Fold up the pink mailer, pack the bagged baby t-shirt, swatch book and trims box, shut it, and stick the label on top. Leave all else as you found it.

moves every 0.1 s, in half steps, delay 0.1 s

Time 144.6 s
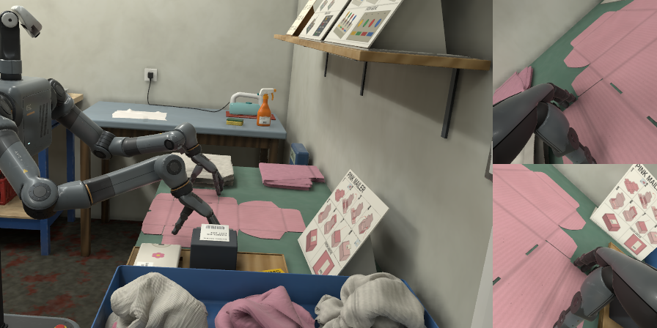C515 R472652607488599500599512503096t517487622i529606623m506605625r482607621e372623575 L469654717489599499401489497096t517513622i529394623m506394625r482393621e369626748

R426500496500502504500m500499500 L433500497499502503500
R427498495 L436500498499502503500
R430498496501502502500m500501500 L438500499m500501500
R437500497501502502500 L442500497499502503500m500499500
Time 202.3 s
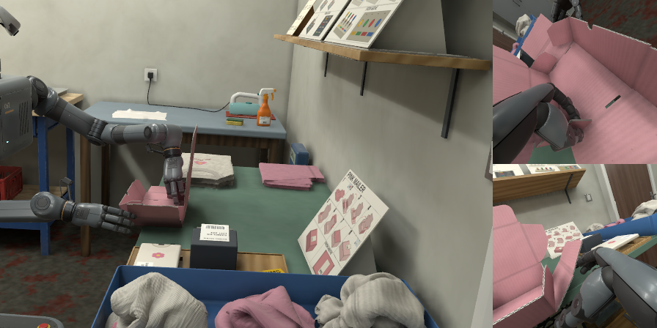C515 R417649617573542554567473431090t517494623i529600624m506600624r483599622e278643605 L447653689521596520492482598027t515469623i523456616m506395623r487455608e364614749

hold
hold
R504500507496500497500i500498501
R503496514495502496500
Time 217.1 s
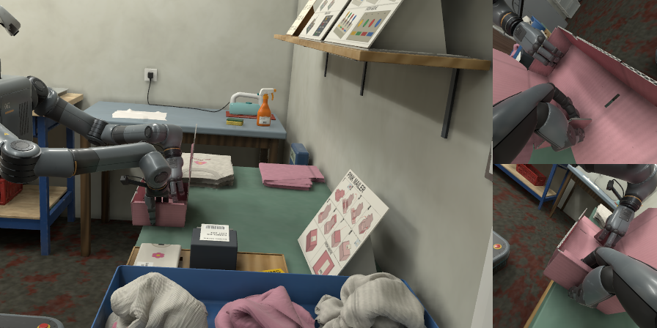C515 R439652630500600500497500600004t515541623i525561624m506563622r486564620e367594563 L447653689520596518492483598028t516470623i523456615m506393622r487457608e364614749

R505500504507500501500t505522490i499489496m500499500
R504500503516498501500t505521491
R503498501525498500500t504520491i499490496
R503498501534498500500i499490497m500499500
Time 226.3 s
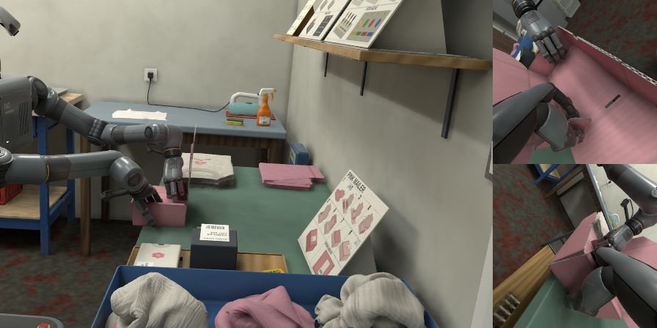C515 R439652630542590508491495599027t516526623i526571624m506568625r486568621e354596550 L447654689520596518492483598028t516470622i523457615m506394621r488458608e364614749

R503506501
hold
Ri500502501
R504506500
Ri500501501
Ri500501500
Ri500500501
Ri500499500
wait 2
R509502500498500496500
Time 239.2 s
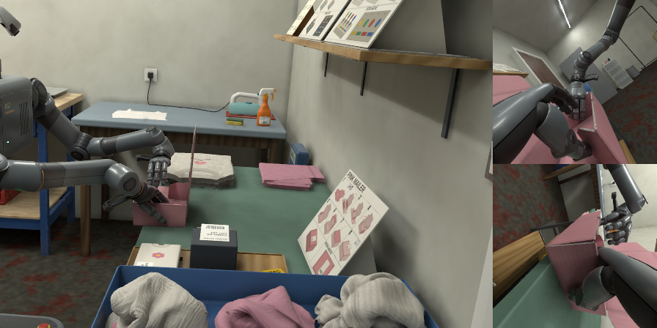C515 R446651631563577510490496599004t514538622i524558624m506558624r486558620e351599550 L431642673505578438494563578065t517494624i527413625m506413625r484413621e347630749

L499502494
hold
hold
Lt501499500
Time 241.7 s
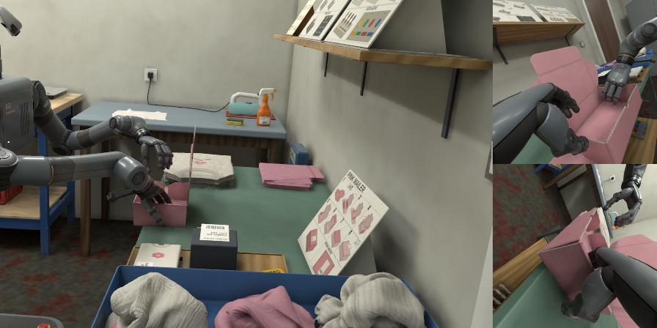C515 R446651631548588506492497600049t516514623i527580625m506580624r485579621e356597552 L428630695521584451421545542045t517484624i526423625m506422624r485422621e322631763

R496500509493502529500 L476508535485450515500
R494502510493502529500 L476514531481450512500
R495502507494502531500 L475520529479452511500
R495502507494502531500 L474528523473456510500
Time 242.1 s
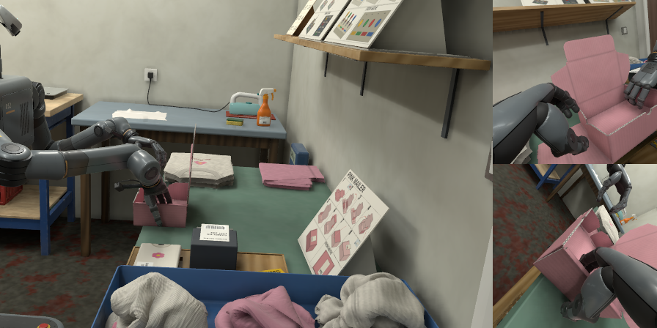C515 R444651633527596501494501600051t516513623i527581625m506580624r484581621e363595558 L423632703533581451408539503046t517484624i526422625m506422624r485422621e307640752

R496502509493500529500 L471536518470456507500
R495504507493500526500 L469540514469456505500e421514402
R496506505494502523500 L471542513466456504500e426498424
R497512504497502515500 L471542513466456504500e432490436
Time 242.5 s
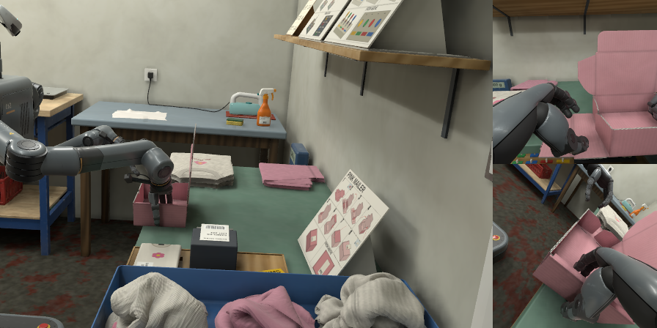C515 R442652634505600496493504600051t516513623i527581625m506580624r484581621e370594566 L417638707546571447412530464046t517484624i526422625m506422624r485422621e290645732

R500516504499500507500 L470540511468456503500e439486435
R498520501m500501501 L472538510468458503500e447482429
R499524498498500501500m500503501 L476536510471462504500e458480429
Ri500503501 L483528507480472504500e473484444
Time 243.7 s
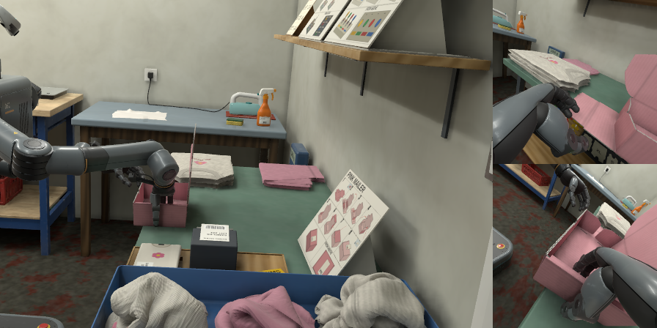C515 R442653635498600497494503600050t516513623i526579625m506579624r484581621e372594569 L407650711569555453441505420046t517484624i526422625m506422624r485422621e272640708

Ri501506501m500508503 L503502501e500504568
Le505500570
Ri501507501 Le507498569
L504504500e508496562
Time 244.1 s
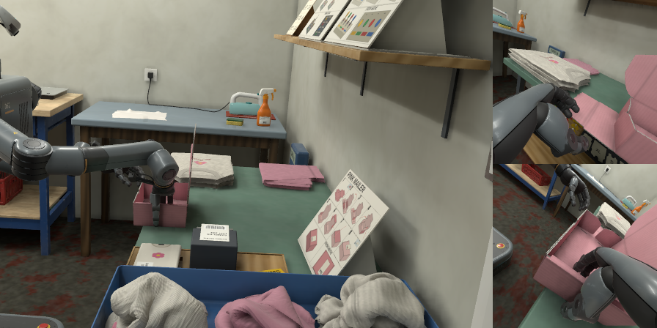C515 R442653635498600496494503600050t516513623i527580625m506580624r484581621e372594569 L407650711569554452441504419046t517484624i526422625m506422624r485422621e272640722

R498526501m500509502 L503512501494494501500e503498528
Ri501507500 L502524499488486502500e498500492
L497540495480476504500e495502469
L497552495472468506500e499504464
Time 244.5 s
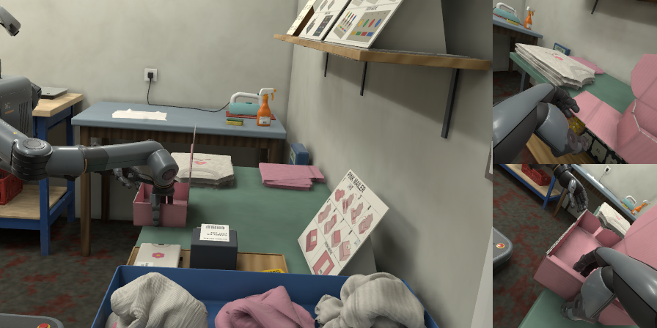C515 R442653635498600497494503600051t516513623i527580625m506580624r484581621e372595569 L407653711572552454447499415046t517484624i526422625m506422624r485422621e273640728

Ri501508500m500510503 L507554496470468507500e513508477
L519546497474474507500e528514494
Rm500510502 L536532499480480506500e546520510
L548516502486488503500e557522522
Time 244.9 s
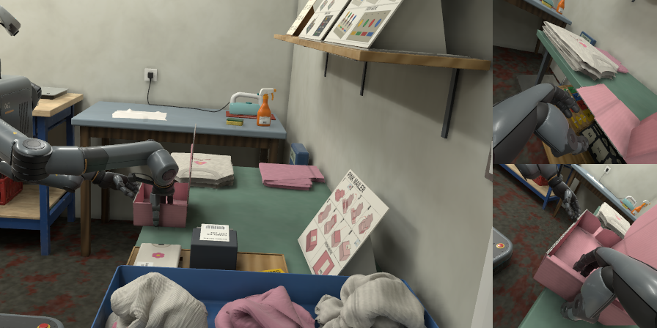C515 R441653635498600497494503600052t516513623i527582625m506580624r484581621e372594569 L409663710579547461468478408046t517484624i526422625m506422624r485422621e275641723

Rm500511502 L545500499e552516527
Ri500505500 L532484497503500501500e537510519
L517468493509502500500e523506510
Rm500512503 L508458489513506500500
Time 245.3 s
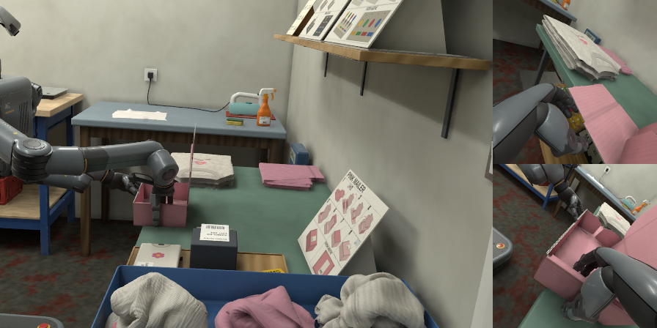C515 R442653635498600497494503600052t516513623i527582625m506580624r484581621e372594569 L417661710581546463471476407046t517484624i526422625m506422624r485422621e286645727

Ri500504500 L505454488518512500500
L505454488524516499500e507500510
L504454486531522499500
Ri500503500m500513503 L506456486538528503500
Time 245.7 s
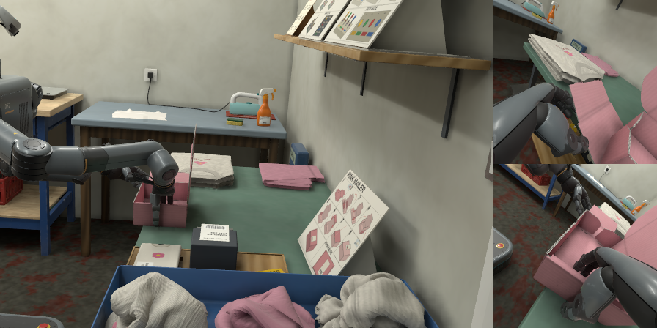C515 R442653635498600497494503600052t516513623i527582625m506580624r484581621e372595569 L417652707578550463464488408046t517484624i526422625m506422624r485422621e288645730

L507460487540532504500
L508464489541534505500
Ri500502500m500514503 L507468487540534508500i500501500
L509470486540536506500e545478569
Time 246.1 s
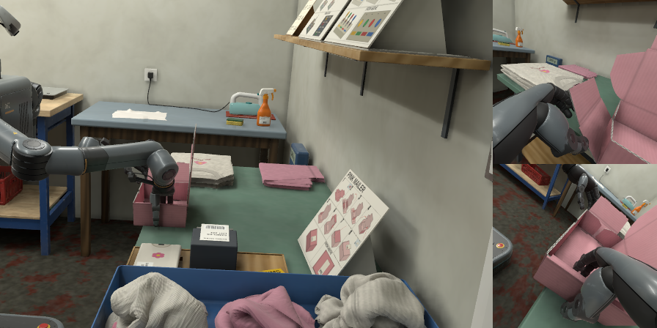C515 R442653635498600497494503600052t516513623i527582625m506580624r484581621e372595569 L417642704566565463440516421046t517484624i526422625m506422624r485422621e294644740

L511474487537538505500
Rm500515503 L512476489535540506500
Ri500501500 L514480488531542508500
L515482485531544506500
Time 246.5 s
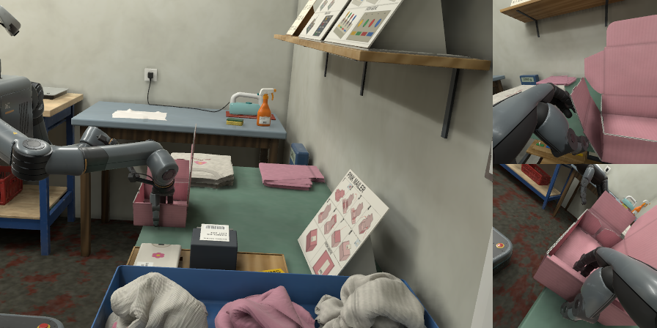C515 R442653635498600497494503600052t516513623i527582625m506580624r484581621e372595569 L418637701552578466420531449045t517484624i526423625m506422624r485422621e304638755

Rm500516503 L517484484530546505500i500499500
L518488486528546506500e552436565
Ri500501500 L519492490525546505500
Ri500499500 L519494490522548504500
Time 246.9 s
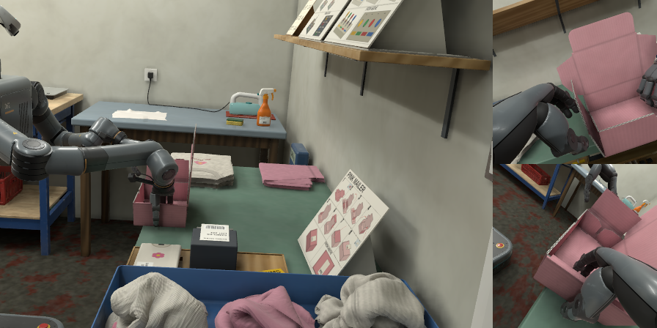C515 R442653635498600497494503600052t516513623i527582625m506580624r484581621e372595569 L420633698537587469407535487045t517484624i526423625m506422624r485422621e315627769

Rm500517503 L521496489522550504500i500498500
L521498489522550504500
L522500491520550503500
Rm500518502 L523500492517550502500
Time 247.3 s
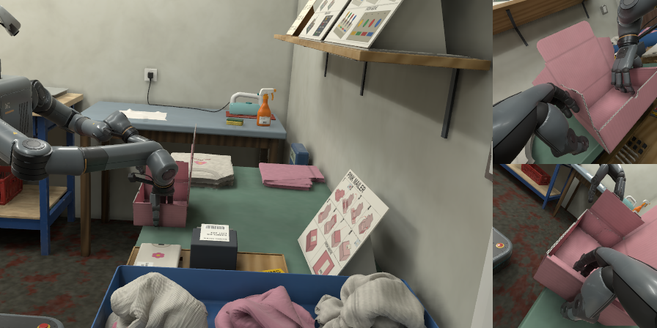C515 R442653635498600496494503600052t516513623i527582625m506580624r484581621e372595569 L424632696524593473410531529045t517484624i526423624m506422624r485422621e326610779

Ri500498500 L523502492517550502500i500498501
L524504490517550502500i500497501
Rm500519503 L524506490515550503500i500495501
L526506489516550505500
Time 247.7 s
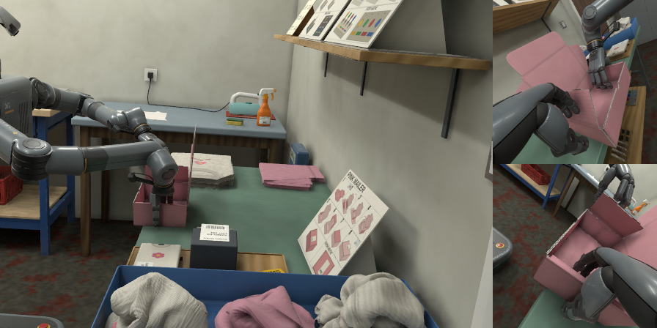C515 R442653635498600496494503600052t516513623i527582624m506580624r484581621e372595569 L428632695514597479427525564044t517484624i526426624m506422624r485422621e337593782

L527508486518552504500i501492501
L526512480517554502500
R499526498 L526516477515554503500i501491500
L525520478516550505500i501491500
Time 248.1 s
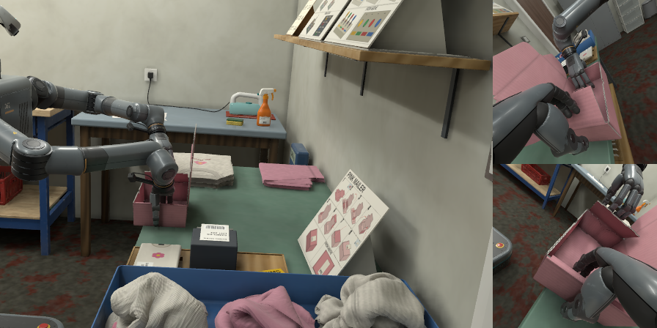C515 R441653635499600496494503600052t516513623i527581625m506581624r484581621e372595569 L432632693506599487458514590044t517484624i526425625m506422624r485422621e350589777

L521526480516546505500i501492500
L517532482515540503500
L514540488513526502500
R498526501 L511544494508512503500i500498500
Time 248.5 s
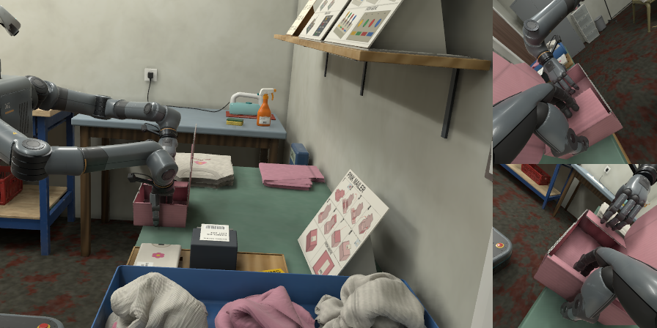C515 R441653635499600497494503600052t516513623i527580625m506582624r484581621e371595569 L436637689501600496489504599048t517484624i527418625m506422624r485422621e363592766

L508544498505504502500i500502500
Rm500516503 L507542501i500505500m500499501
L504534503503500501500
L504526503i500503500
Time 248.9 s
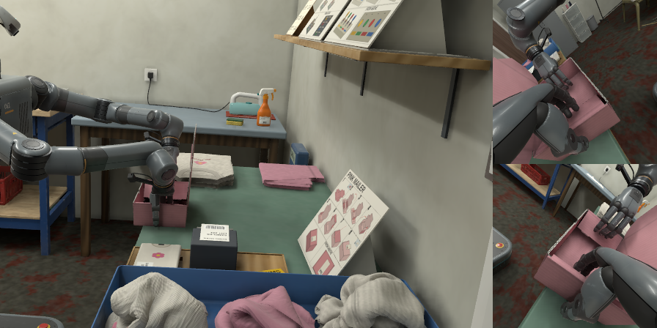C515 R441653635499600497494503600052t516513623i527580625m506582624r484581621e371595569 L437644688501600499492501600047t517484624i527420625m506422624r485422621e365595762

Rm500515503 L504516503
Li500501500
Li500501500
Lm500501500
L505508504
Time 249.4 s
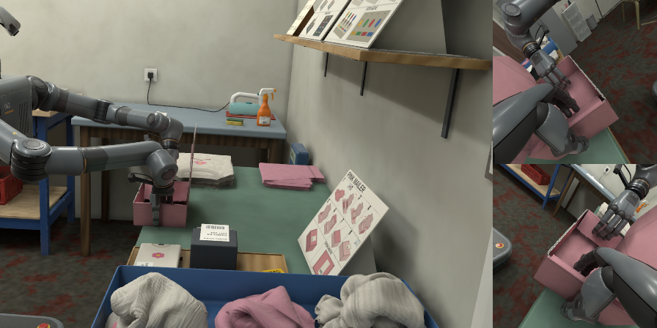C515 R441653635499600497494503600052t516513623i527580625m506582624r484581621e371595569 L437646688501600500492500600046t517484624i526422625m506421625r485422621e365595762

Rm500515503 L510514506m500502500
L516518509
L522524511501500502500i500502500
L527526513m500502500
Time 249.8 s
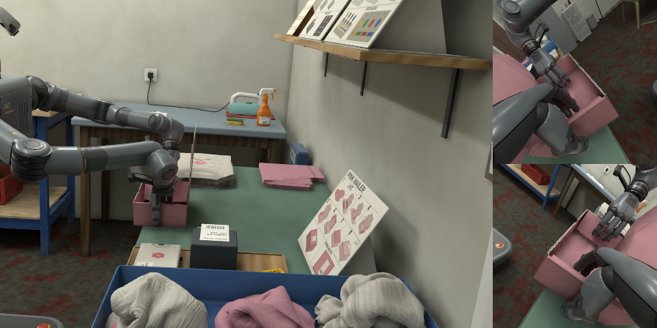C515 R441653635499600497494503600052t516513623i527580625m506582624r484581621e371595569 L438647689501600500492500600046t517484624i526421625m506421625r485422621e365596761

L526524511
Rm500514503 L520518508
L512510505500500500500
L506506503
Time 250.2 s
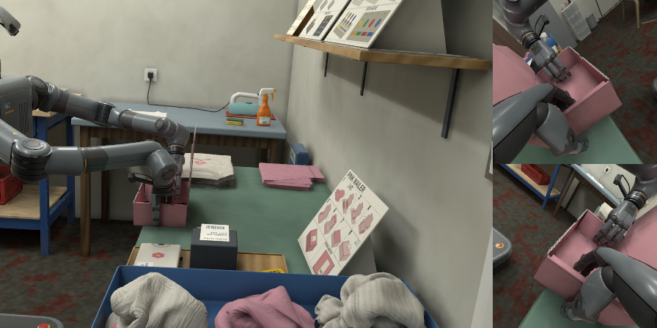C515 R441653635499600497494503600052t516513623i527580625m506582624r484581621e371595569 L442651691500600500493500600046t517484624i526422625m506422625r485422621e367597758

hold
hold
Lt500492500i500499500m500499500r501509500
Lt498486501r501506501
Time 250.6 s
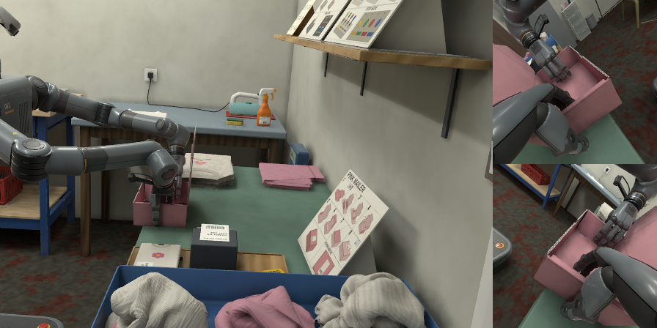C515 R441653635499600497494503600052t516513623i527580625m506582624r484581621e371595569 L443652691500600500493500600045t517484624i526422625m506422625r485422621e367598758

Lt499486500i499506501m500507501r501508500
Rm500514504 Lt500485499i499505501m500507501r501509499
Lt502487499i499506501m500507501r501509499
Li499506500m500508499
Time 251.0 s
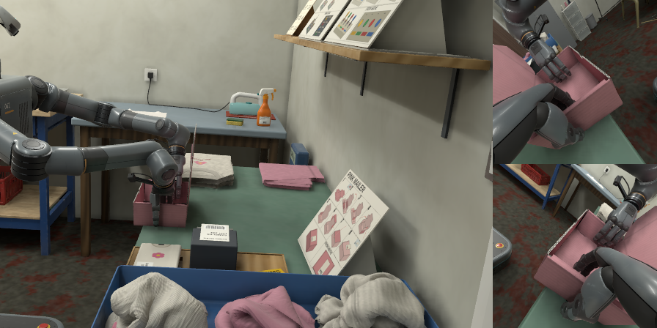C515 R442653635499600497494503600052t516513623i527580625m506582625r484581621e371595569 L443652691500600500493500600025t516467624i526426626m506426626r485429622e367598758

Rm500513503 Lt503484496i499507500m500509499
Lt504479494i499508500
Lt504478494
Rm500513502 Lt504478493
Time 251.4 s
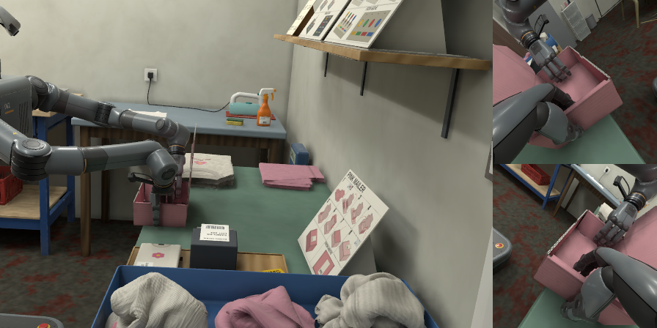C515 R441653635499600497494503600052t516513623i527580625m506582625r484581621e371595569 L443651691501600500493500600021t516465625i526428627m506428627r485429622e367597758

Lt503478493
Lt503480494
Lt501492498i499515497m500508497r500505498
Rm500512502 L504508503494498501500t502481493i498521495m500511496r500506498
L505510504484500499500t504470487i498526492m500513495r501507498
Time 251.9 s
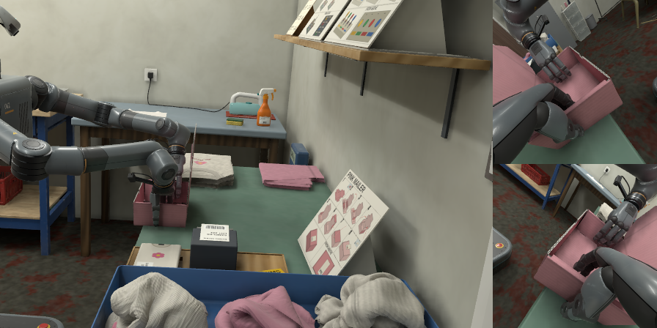C515 R441653635499600497494503600052t516513623i527580625m506582625r484581621e371595569 L443651691500600499493501600021t516466625i526429627m506429627r485430622e367597758

L505512509472500499500t505465484i498526492m500512496r500505499
L505512509465500498500i498524492
L505514504461500498500t505470486i498520493r500504499
R498526496 L505516497459500499500t505475489m500505498r500503499
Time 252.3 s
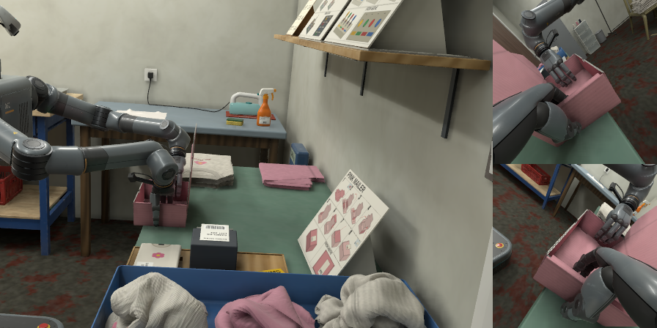C515 R441653636499600497494503600051t516513623i527580625m506580624r484581621e372595569 L443652693502598478493522597003t516457622i525438625m506437624r486435621e363602760

Ri500501500 L504520495461500498500e485536490
R498526496 L504526498458502497500t505474488i499515495e489538483
L504532498459502499500t505472487m500503498
R502526499 L504536500464502501500i498518494m500503498r500502500
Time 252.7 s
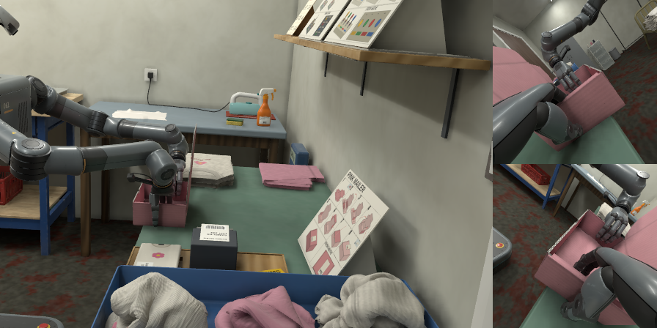C515 R441653635499600497494503600053t516513623i527581625m506583624r484581621e372594569 L443652692505590456493544589009t516463624i525436624m506439623r486437620e360608760

Rm500510503 L504536498480504501500
Rm500509503 L503536496499504503500
R505526502 L503534496509504504500r500503499
Rm500508503 L503530494515504503500
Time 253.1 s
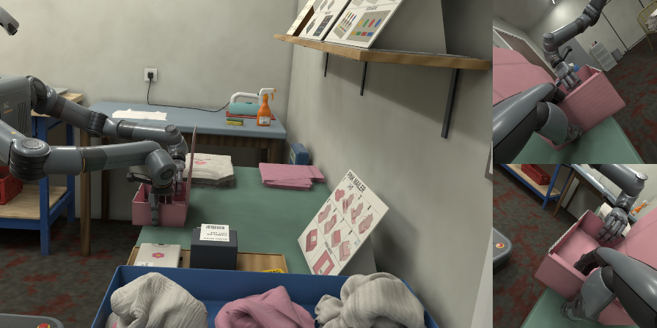C515 R441653635499600497494503600053t516513623i527581625m506583625r484581621e371595569 L443652692505591458492542590007t515462623i525438623m506439623r486437621e360608760

R504526500 L503526492519502497500
L502522490523502492500
L500516487527500490500e502478512
L500510487529500491500
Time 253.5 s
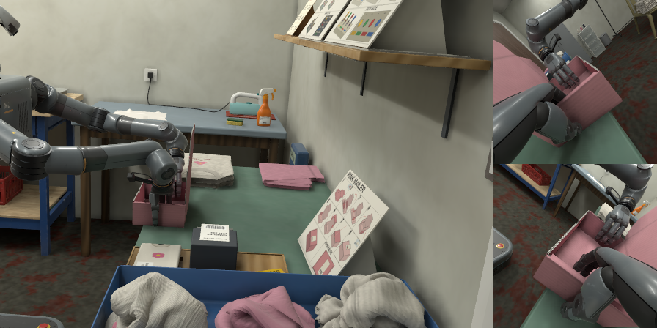C515 R441653636498600497494503600052t516513623i527581625m506581625r484581621e372595569 L443653693509597477494523597004t516459623i525440624m506438623r486436621e361604762

L501508488523500492500
L501508488517500493500
hold
L503508492
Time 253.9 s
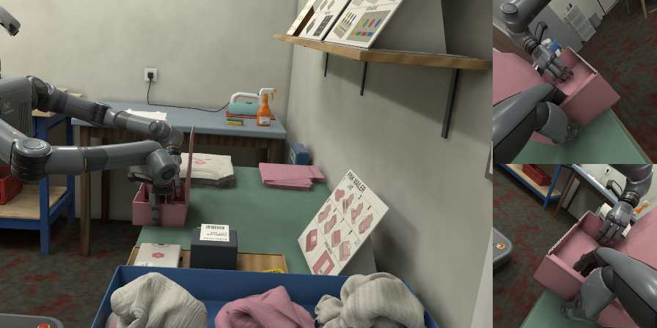C515 R441653636498600497493503600052t516513623i527581625m506580625r484581621e372595569 L443653692514599493494508599004t516460623i525440624m506438623r486437620e362599764

L503508492500500500500
Rm500511502
Rm500512502
R504524495t500503501i500497500m500502502r500497500
R503512496t500505501i500495500m500497501r500495500
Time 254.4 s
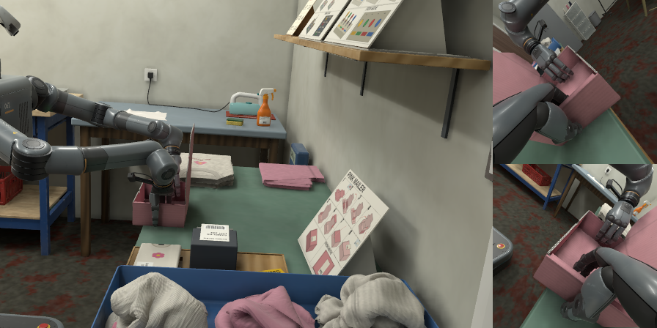C515 R441653636498600497493503600052t516513623i527581625m506581624r484581621e372595569 L443653692515599494493507600004t516460623i525441624m506439623r486438620e362599764

R503496496m500496500 L502510495
R503464496t500505500i500495500m500495500r500495500e503474492 L502512495
R502430499498502501500t500504500i500495500m500495500r500495500e502462487
R498416496501506502500t500504500m500495500e498466483 L498514496
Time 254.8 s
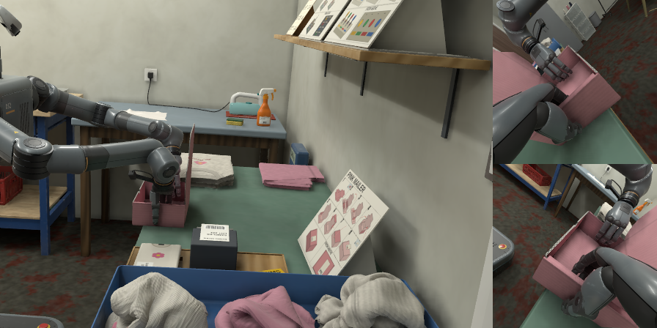C515 R441650635497600495494505600042t516518624i526576625m506577625r485576621e372592568 L443653692515599494493507600004t516460623i525441624m506438623r486437620e362599764

R500420491506512503500t501506499m500499500r500496500e493472479 L499516498
R501434481516522505500t501513497i500495499m500498499e480480466 L499516498501502502500
R502448470523530506500t501518496i499490498m500495499r500500501 L498518496
R503458462529536507500t500496500i500501500m500499500r500501500
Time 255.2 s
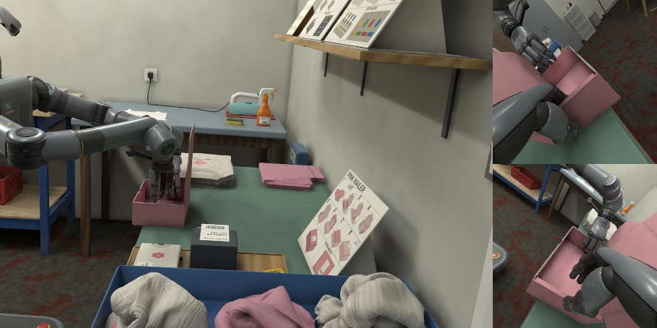C515 R440632633495600501503499600030t517526623i526571624m506573624r485571621e370586563 L443653692515599494494507600004t516460623i525440624m506438623r486437620e362599763

R504462460533538507500t499490502r500501500
R504462457533540507500
R503462458531540508500t500496501
R506464465532538513500
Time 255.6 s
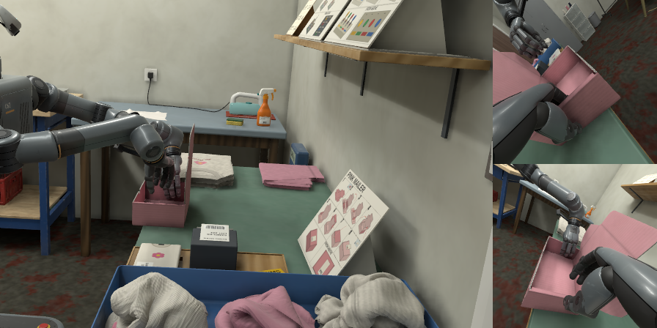C515 R440622625494596526532477592032t517523623i526571624m506572624r485572621e359586551 L443653692515599494494507600004t516460623i525440624m506438622r486437620e362599763

R513466473532536517500
R523468483532530522500e485498490
R529470491532524526500e504502503
R535470497532522531500e512506510
